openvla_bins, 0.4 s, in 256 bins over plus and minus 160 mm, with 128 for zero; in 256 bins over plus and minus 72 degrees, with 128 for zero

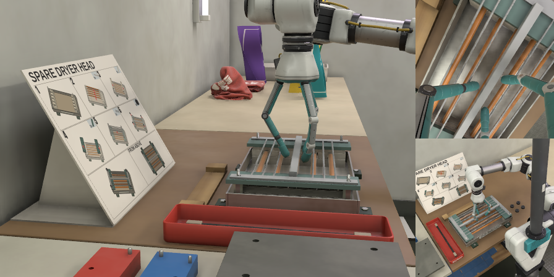R 177 28 1123, 1 98 21, 98 3 -19, 50, tips 0 -18 199, 33 19 199, -33 19 199. Camera 325, 0 -98 -21

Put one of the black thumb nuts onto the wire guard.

131 97 134 128 121 126 56 128 123 128 120 123 128 136 123 128
